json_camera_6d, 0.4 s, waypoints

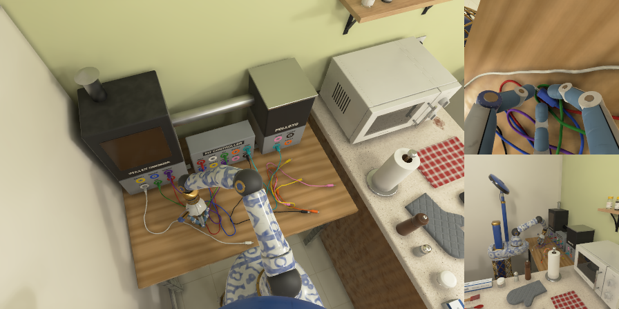R -140 310 1336, 18 77 61, -38 -52 77, 21, tips 0 -19 146, 16 9 146, -16 9 146. Base. Camera 1335, -1 -49 -87
{"arm": {"position": [-0.140, 0.310, 1.336], "rotation": [-0.909, 0.367, -0.197, -0.376, -0.519, 0.767], "gripper": 0.021, "thumb": [0.000, -0.019, 0.146], "index": [0.016, 0.009, 0.146], "middle": [-0.016, 0.009, 0.146]}, "base": [0.000, 0.000, 0.000]}

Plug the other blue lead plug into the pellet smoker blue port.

{"arm": {"position": [-0.140, 0.311, 1.336], "rotation": [-0.909, 0.366, -0.198, -0.376, -0.519, 0.768], "gripper": 0.000, "thumb": [0.000, -0.019, 0.146], "index": [0.002, 0.001, 0.142], "middle": [-0.002, 0.001, 0.142]}, "base": [0.000, 0.000, 0.000]}
